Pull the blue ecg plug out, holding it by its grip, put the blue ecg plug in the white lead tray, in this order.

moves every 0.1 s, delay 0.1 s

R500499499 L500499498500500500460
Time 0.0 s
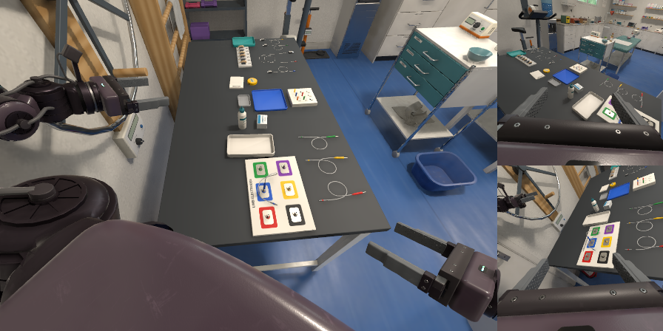C554 R566593279441542569580542543110e600594164 L446579368573530561565497424110e389528253

L502501497500500500460
R500500498 L505503496499500501460
R500500498 L511508493498500503500
L518514489497500505460
L526520485495500506460
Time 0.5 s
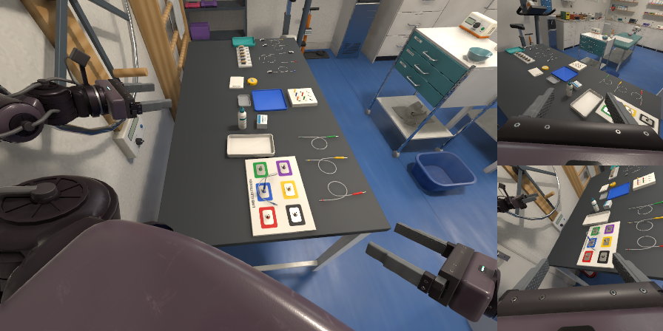C554 R566593279441542569580542543110e600594164 L449582366572534561565497424080e389527253

L533524481494500507465
L536527479494500508500
L537529479493500509500
L537530479493499509500e498502522
L537530478493500509500e497507527
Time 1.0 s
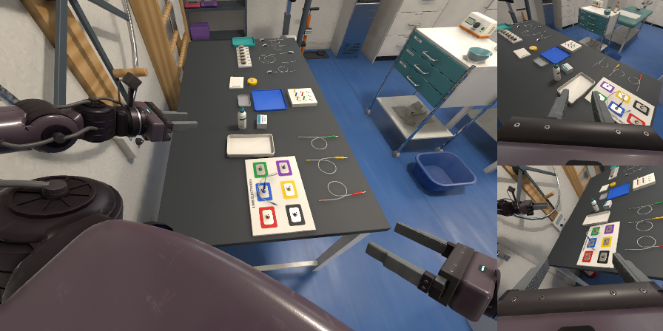C554 R566593279441542569580542543110e600594164 L470598355564553555566498425038e389523262

L528522482495500507500
L515512490497500504500
L506505495
L504503496499500501500
L505503496499500501500
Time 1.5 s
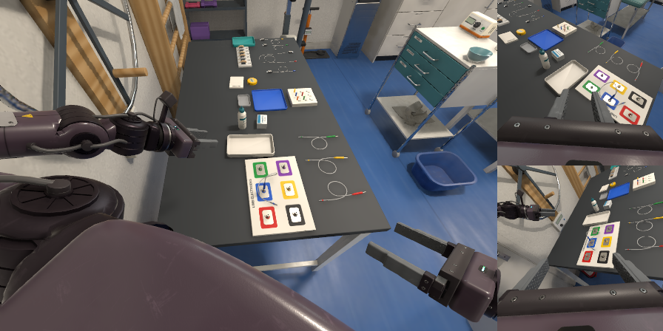C554 R566593279441542569580542543110e600594164 L479605350560561552566499425038e389525270

L506503496499500501500
L505504496499500501500
L503504497499499502500e496512502
L501503497e492529494
L503503497499499501500e490542492
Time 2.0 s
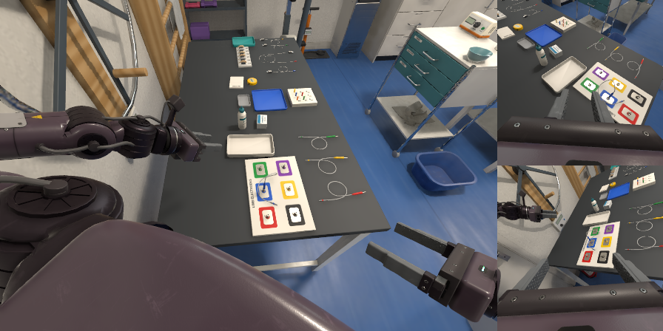C554 R566593279441542569580542543110e600594164 L481608349558563551567499426038e387532270

L506504496499500501500e492546494
L504504496499500502500e495547494
L502504497499499502500e500552492
L506503496499500501500e503555494
L510503494498501501500e508555501
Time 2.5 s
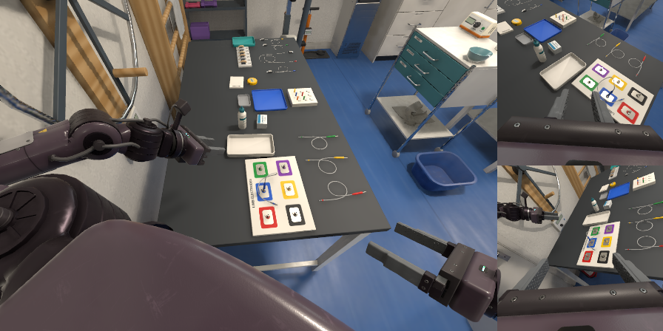C554 R566593279441542569580542543110e600594164 L483610347556565551568499426038e385553267

L512506493498501502500e514556506
L513508493498501503500e516549509
L514508493498501503500e516537513
L513508493498500503500e512524514
L512508492498500502500e509512515
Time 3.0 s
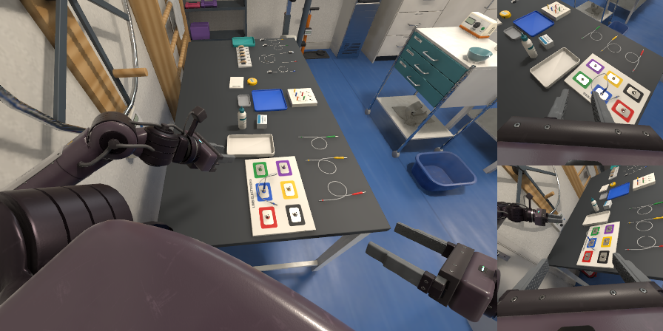C554 R566593279441542569580542543110e600594164 L490615344554570547566499425038e392580270

L512509492497500502500e504502519
L512510492497500503500e499489526
L513511492498500504500e492460539
L514512491498500504500e493439550
L515513490497500503500e504438554
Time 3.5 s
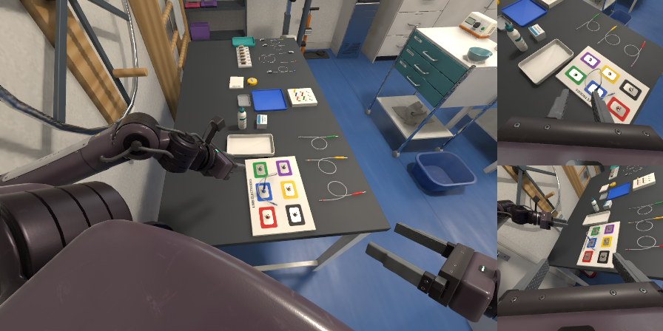C554 R566593279441542569580542543110e600594164 L498621340548576544567500426038e392568289

L517514490497500503500e517444556
L520518489497500504500
L522521489497500504500
L520524491497500503500e545475549
L517525494e534497532
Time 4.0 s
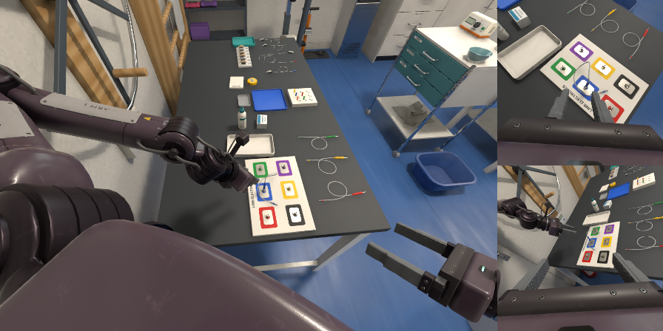C554 R566593279441542569580542543110e599594163 L509633335543581539567500426038e409544319

L512522496e522508520
L507514498500501500500e513508511
L503507499e506505505
hold
hold
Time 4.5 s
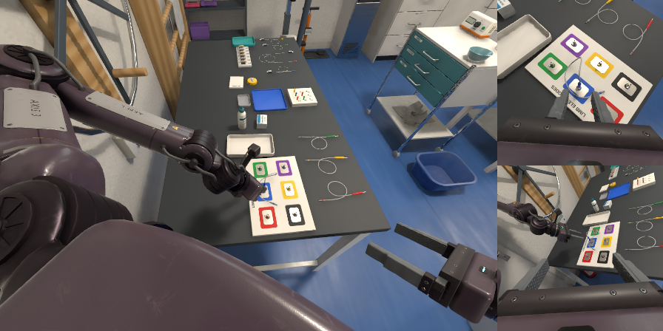C554 R565593279441542569580542543110e599594163 L513640334543582538567500426038e416546325

hold
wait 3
L499499499
hold
hold
L500501500
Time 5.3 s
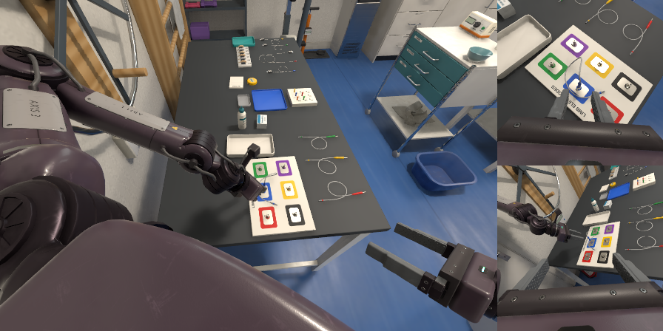C554 R565593279441542569580542543110e599594163 L513640334543582538567500426038e416546325

L502504502e503505501
L504509504e505509503
L506513506e508510506
L508515507e512510507
L508516507e511512506
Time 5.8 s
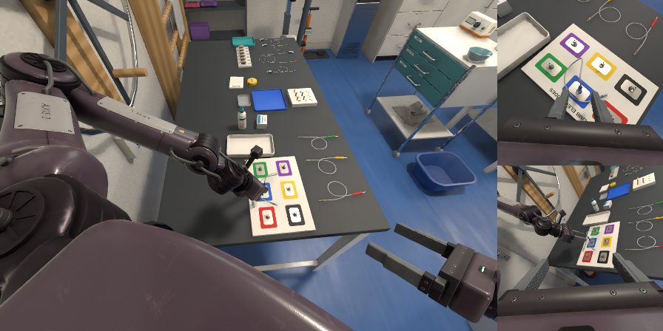C554 R566593279441542569580542543110e599594163 L516646337543582538567500426038e420551327

L507515507e509513504
L506514505e508510505
L504510504
L503505502
L501502500
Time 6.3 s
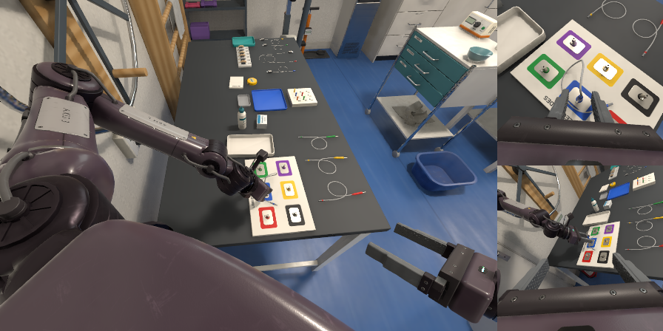C554 R565593279441542569580542543110e599594163 L519652340543582539567500426038e423555329

hold
hold
L499499499500500500462
hold
hold
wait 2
